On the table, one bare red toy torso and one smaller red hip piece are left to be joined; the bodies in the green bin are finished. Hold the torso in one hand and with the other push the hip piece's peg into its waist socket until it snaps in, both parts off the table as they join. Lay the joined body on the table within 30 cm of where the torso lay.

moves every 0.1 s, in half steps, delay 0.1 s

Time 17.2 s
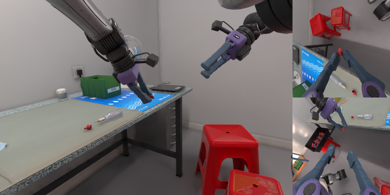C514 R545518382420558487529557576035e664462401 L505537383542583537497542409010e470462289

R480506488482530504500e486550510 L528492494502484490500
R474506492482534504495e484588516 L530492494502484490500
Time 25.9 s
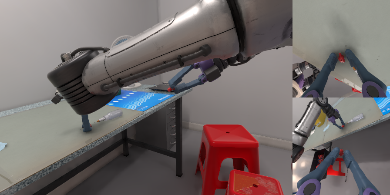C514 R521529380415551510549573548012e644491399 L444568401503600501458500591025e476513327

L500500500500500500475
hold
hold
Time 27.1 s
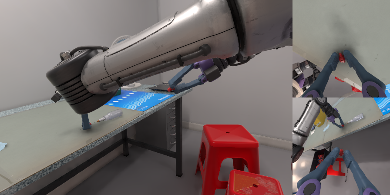C514 R521529380415551510549573548012e644491399 L444564401503600501458500591015e475511327

L528434494508504494500e481476464
L554440485516510488500e475480440
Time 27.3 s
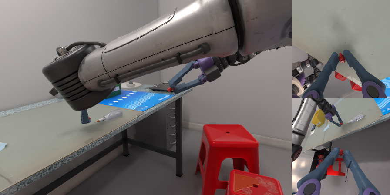C514 R521529380415551510549573548012e644491399 L445557401504600503458499591015e473508323

L576458477522514484500e477490418
L592474475526516480500
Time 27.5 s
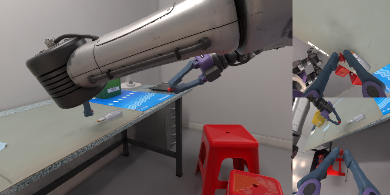C514 R521529380415551510549573548012e644491399 L450552399507599508461496592015e471508319

L598480473528516478500
L600480473530516478500
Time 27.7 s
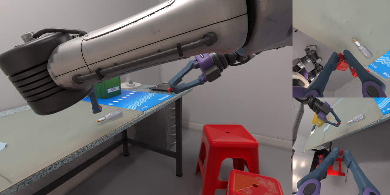C514 R521529380415551510549573548012e644491399 L459549396514598517466489593015e469506309

L602480475530518478500
L602480475528518478500
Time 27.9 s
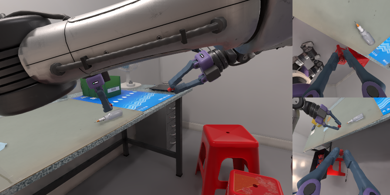C514 R521529380415551510549573548012e644491399 L473546392525593528472479594015e467498295

L600480475528518478500
L600478475530518478500
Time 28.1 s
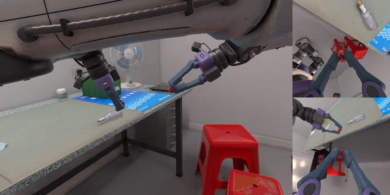C514 R521529380415551510549573548012e644491399 L484544389534587535476472593015e466487288

L596480473530516480500
L590480475526514482500
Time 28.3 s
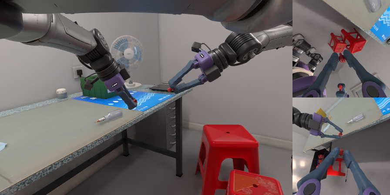C514 R521529380415551510549573548012e644491399 L495541386543580542480463591015e468475285

L576478481518510486500
L560476489512506492500
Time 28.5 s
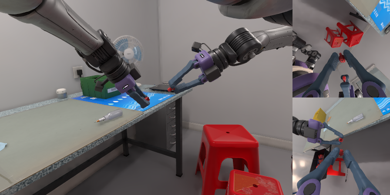C514 R521529380415551510549573548012e644491399 L502540384548575545482458589015e468472283

L542480493
L528486496
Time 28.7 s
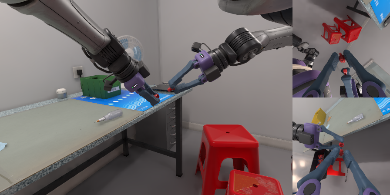C514 R521529380415551510549573548012e644491399 L509537382552571548482455587015e469470282

L514492498
hold
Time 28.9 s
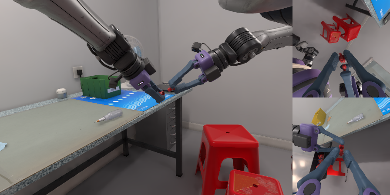C514 R521529380415551510549573548012e644491399 L513535382552571548482454587015e469469281

hold
hold
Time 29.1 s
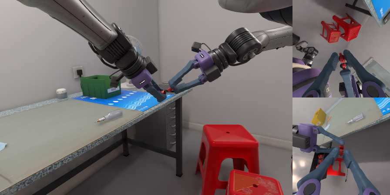C514 R521529380415551510549573548012e644491399 L513535382552571548482454587015e469469281

hold
R496502500498502502500
R492506502494502504500e498512498
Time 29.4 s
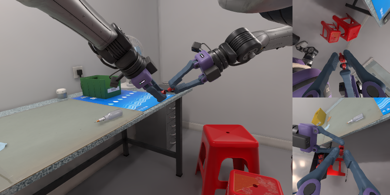C514 R521529380415551510549573548012e644492399 L513535382552571548482454587015e469469281

R488508502494502504500e494510496
R486508502496502502500
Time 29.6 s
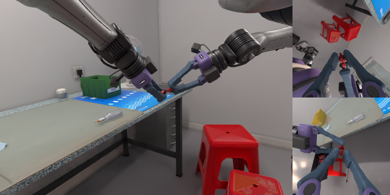C514 R520530380414550510549574546012e644493399 L513535382552571548482454587015e469469281

R486508500498502502500
R488508502
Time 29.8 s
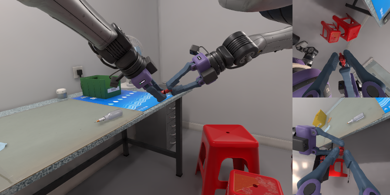C514 R518531380414549510548576544012e642494398 L513535382552571548482454587015e469469281

R490506502
R492504500
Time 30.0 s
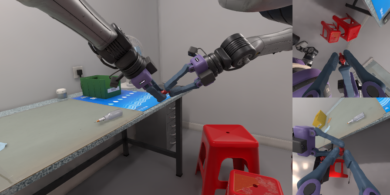C514 R517532380413549510548576544012e641495397 L513535382552571548482454587015e469469281

L500500500
R498502500
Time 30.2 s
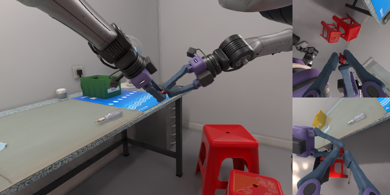C514 R517532380413549510548576544012e641495397 L513535382552571548482454587015e469469281

hold
hold
R498502500500500500511
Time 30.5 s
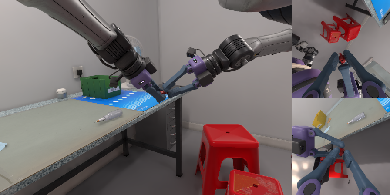C514 R516532380413549510548576544012e641495397 L513535382552571548482454587015e469469281

hold
hold
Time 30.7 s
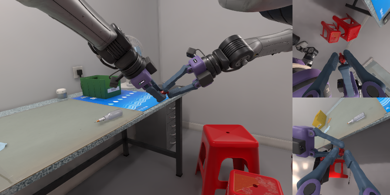C514 R516532381413549510548576544022e641495397 L513535382552571548482454587015e469469281

hold
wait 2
R510494500 L490506502
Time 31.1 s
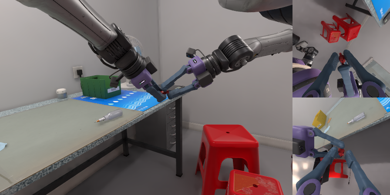C514 R516532380413549510548576544023e641495397 L513535382552571548482454587015e469469281

R522486498500500500504 L476512502
R536478497 L456520507496500504500
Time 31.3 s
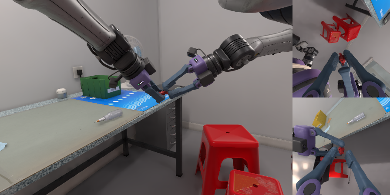C514 R518531380413549510548576544023e641495397 L511536382552571548482454587015e469469282

R548472495500500500517e540476519 L436526509490500510500
R556468495 L416530513484500516500
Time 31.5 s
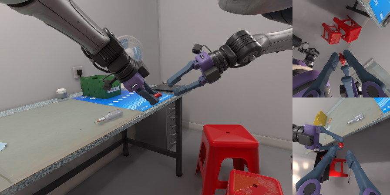C514 R522529380413549510548576544032e645495399 L506538383551573546483456588015e469471282

R554470495500500500505 L402530515478500522500
R540478495 L396530516476500526500
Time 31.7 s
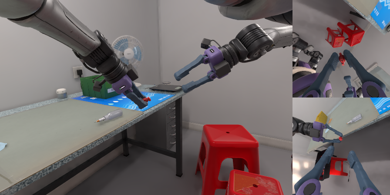C514 R529525379413549510548576544044e650492401 L496542385546579541487460591015e468475284

R526486498 L394530516476498526500
R512492498 L394530516476498526500
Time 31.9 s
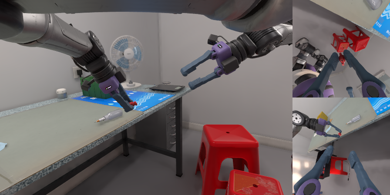C514 R533523379413549510548576544045e654491402 L484545386538586534490467594015e466484287

L394530516476500528500
L396530518476500528500
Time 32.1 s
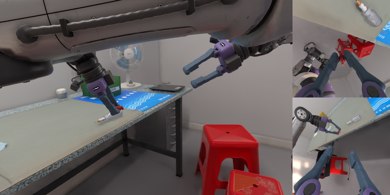C514 R534522379413549510548576544045e656490403 L473548388530592526492475596015e467497292

L398528517476498526500
L402528515478500526500
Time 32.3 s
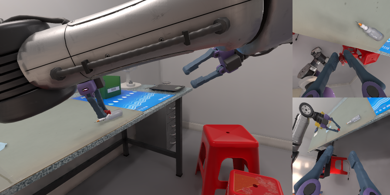C514 R534522378413549510548576544045e656490403 L461552390521596518494483598015e468505300

L412532513480500524500
L440544511486500518500
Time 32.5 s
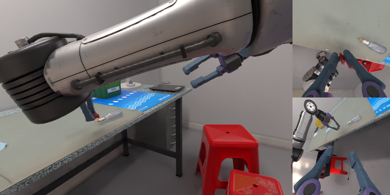C514 R534522378413549510548576544045e656490403 L449556392511599508495492600015e470510313

L468554506492500512500
L486550502
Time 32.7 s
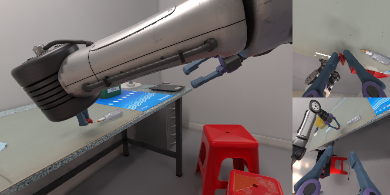C514 R534522379413549510548576544045e656490403 L445560393507600505496495600015e471511315

L496538502
L498526500
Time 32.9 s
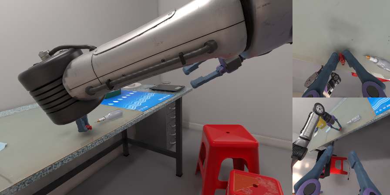C514 R534522378413549510548576544045e656490403 L444566393505600505496495600015e472513316

L500516500500500500510
hold
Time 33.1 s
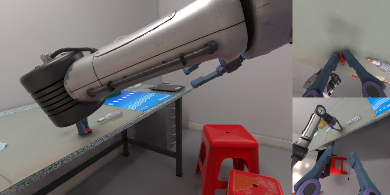C514 R534522378413549510548576544045e656490403 L444568393505600505496495600015e472513316

L500506502
hold
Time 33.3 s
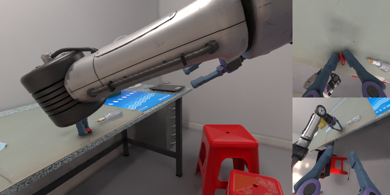C514 R534522378413549510548576544045e656490403 L444568393505600505496495600024e473514317

hold
L500504498
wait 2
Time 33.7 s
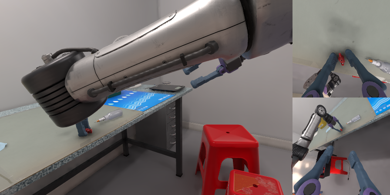C514 R534522378413549510548576544045e656490403 L444568393505600505496495600024e473514317

L500494498500500500503
L500480498500500500511
L500458500
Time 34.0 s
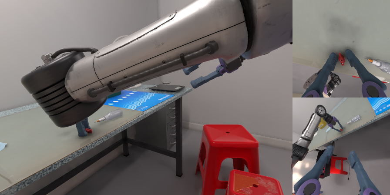C514 R534522378413549510548576544045e656490403 L444568393505600505496495600025e472513316

L498440500500500500520
L498434498
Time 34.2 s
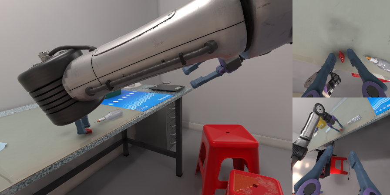C514 R534522378413549510548576544045e656490403 L444562393505600505496495600040e472511316

L498436498500500500504
L498452500
